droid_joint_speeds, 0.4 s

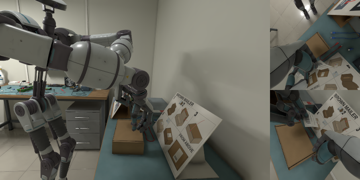R joints 97 50 -101 91 91 -55 -7, 710 -243 146, -23 -18 -96, 65 70 -29, 13, tips 21 41 153, 30 75 154, 6 75 155. L joints 113 11 -115 102 72 -65 -75, 670 -108 220, 84 6 -54, 53 12 84, 0, tips 20 -49 153, 25 -64 155, 9 -56 78. Torso joints 541. Base. Camera 786 -827 468, -16 96 -23, 98 18 5

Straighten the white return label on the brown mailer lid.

[0.00, -0.01, 0.00, -0.01, 0.00, 0.00, 0.00, 0.88, 0.000, 0.000, 0.000, 0.000, 0.000, 0.000, 0.000, 0.000, 0.000, -0.22, -0.15, -0.06, 0.09, -0.40, 0.13, 0.21, 1.00, 0.000, 0.000, 0.000, 0.000, 0.000, 0.000, 0.000, 0.000, 0.000, 0.000, 0.000, 0.000, 0.000]
